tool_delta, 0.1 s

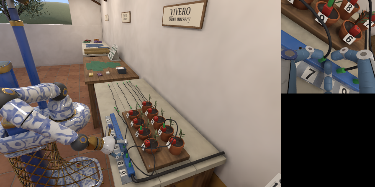R -66 614 582, 74 51 43, 49 2 -87, 18, tips 0 -20 133, 13 8 131, -15 9 131. Base. Camera 680, 1 45 89, 100 -3 0

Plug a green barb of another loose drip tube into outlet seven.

R502500483500500500516t500495500i509505502m494503502 B500500500
